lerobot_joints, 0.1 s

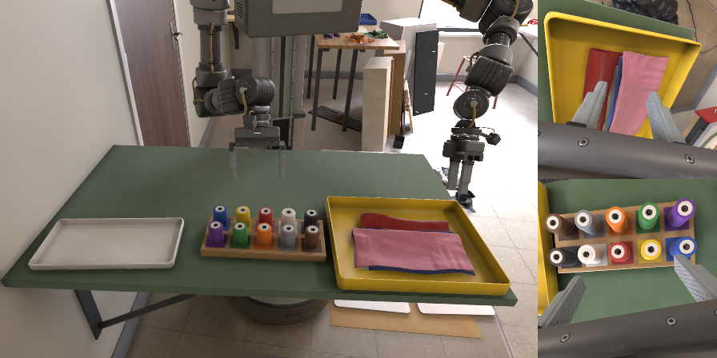R joints -3 5 -6 124 -26 -98 44, 434 -235 163, 40 -9 -91, -22 -98 0, 110. L joints 71 40 -104 89 -37 -21 18, 598 252 138, 39 -20 -90, 84 -31 44, 50. Torso joints 945. Base. Camera 1175 -445 664, -79 26 -55, 30 95 1
{"right_j1.pos": -3.3, "right_j2.pos": 4.8, "right_j3.pos": -5.6, "right_j4.pos": 123.8, "right_j5.pos": -26.2, "right_j6.pos": -97.7, "right_j7.pos": 44.5, "right_grip.pos": 100, "left_j1.pos": 70.9, "left_j2.pos": 39.8, "left_j3.pos": -104.1, "left_j4.pos": 88.6, "left_j5.pos": -36.5, "left_j6.pos": -21.3, "left_j7.pos": 18.4, "left_grip.pos": 45, "t1.pos": 944.7, "forward.pos": 0.0, "left.pos": 0.0, "turn_left.pos": 0.0}

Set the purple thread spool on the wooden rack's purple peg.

{"right_j1.pos": -3.4, "right_j2.pos": 5.5, "right_j3.pos": -9.5, "right_j4.pos": 124.7, "right_j5.pos": -28.2, "right_j6.pos": -98.0, "right_j7.pos": 48.2, "right_grip.pos": 100, "left_j1.pos": 71.0, "left_j2.pos": 39.8, "left_j3.pos": -104.1, "left_j4.pos": 88.6, "left_j5.pos": -36.6, "left_j6.pos": -21.3, "left_j7.pos": 18.4, "left_grip.pos": 45, "t1.pos": 944.3, "forward.pos": 0.1, "left.pos": 0.0, "turn_left.pos": 0.0}
